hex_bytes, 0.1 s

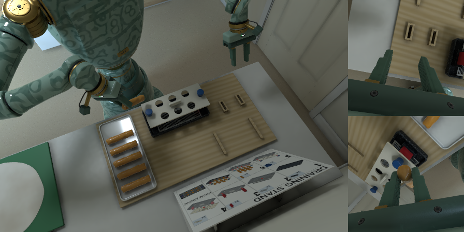R -189 713 404, 44 90 1, -87 43 26, 21. L 236 731 602, 18 89 -41, -92 0 -40, 44. Base. Camera 912, -2 89 45, 100 3 0

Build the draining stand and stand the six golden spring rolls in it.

7AE7177FF7EC8966F2D2980080080080080080098C800800800
